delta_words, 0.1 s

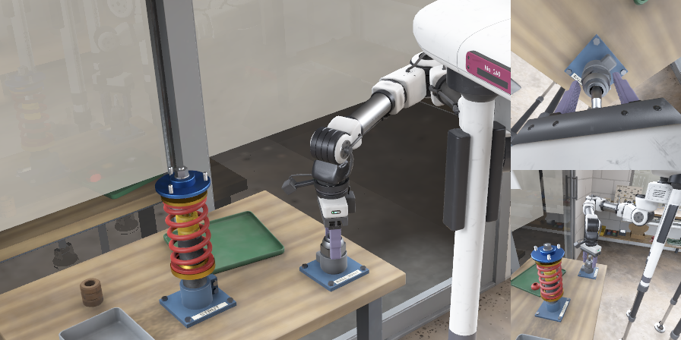R 93 922 1499, -1 100 0, -6 0 100, 60. Base. Camera 991, -3 44 90, 100 7 0

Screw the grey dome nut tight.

R right 0 tipaway 0 close 26 B500500500
